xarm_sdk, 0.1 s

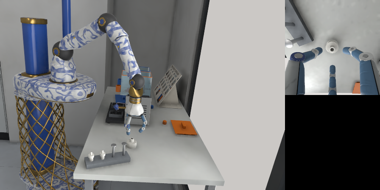R 556 -29 818, -1 -1 -100, 1 100 -1, 62, tips 0 -39 147, 34 20 147, -34 20 147. Base. Camera 1026 -928 1349, -41 85 -32, 88 46 9
arm.set_servo_cartesian([556.1, -28.8, 818.0, -179.5, -0.4, 179.3])
arm.set_gripper_position(374)
arm.move_thumb(0.0, -38.7, 147.0)
arm.move_index(34.1, 19.6, 146.7)
arm.move_middle(-34.2, 20.0, 146.8)
base.move(0.0, 0.0, 0.0)

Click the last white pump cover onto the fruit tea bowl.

arm.set_servo_cartesian([557.0, -27.9, 786.3, -180.0, -0.3, 179.3])
arm.set_gripper_position(244)
arm.move_thumb(0.0, -25.9, 147.0)
arm.move_index(23.3, 13.7, 146.7)
arm.move_middle(-23.9, 14.1, 146.7)
base.move(-0.1, 0.1, 0.0)
